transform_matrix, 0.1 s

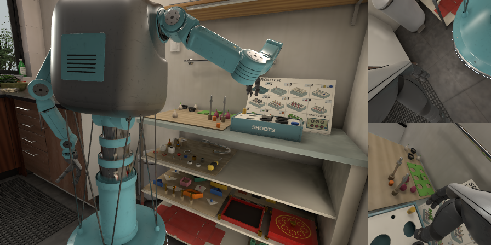R 392 -536 946, 0 -1 -100, 92 40 -1, 61, tips 15 9 125, 23 84 126, 7 85 125. L 28 340 444, -54 17 -83, -84 -1 54, 96, tips 15 12 123, 21 -106 124, 4 -106 125. Base. Camera -650 -522 1007, 92 31 -23, 32 -95 4
right matrix: -0.402 0.916 -0.003 0.392 0.916 0.402 -0.009 -0.536 -0.007 -0.007 -1.000 0.946; gripper: 0.061; thumb: 0.015 0.009 0.125; index: 0.023 0.084 0.126; middle: 0.007 0.085 0.125
left matrix: -0.082 -0.839 -0.538 0.028 -0.986 -0.011 0.167 0.340 -0.146 0.544 -0.827 0.444; gripper: 0.096; thumb: 0.015 0.012 0.123; index: 0.021 -0.106 0.124; middle: 0.004 -0.106 0.125
base: 0.000 0.000 0.000

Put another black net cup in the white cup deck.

right matrix: -0.391 0.920 0.004 0.425 0.920 0.391 -0.002 -0.490 -0.003 0.003 -1.000 0.943
left matrix: -0.082 -0.839 -0.537 0.028 -0.986 -0.011 0.167 0.340 -0.146 0.543 -0.827 0.444
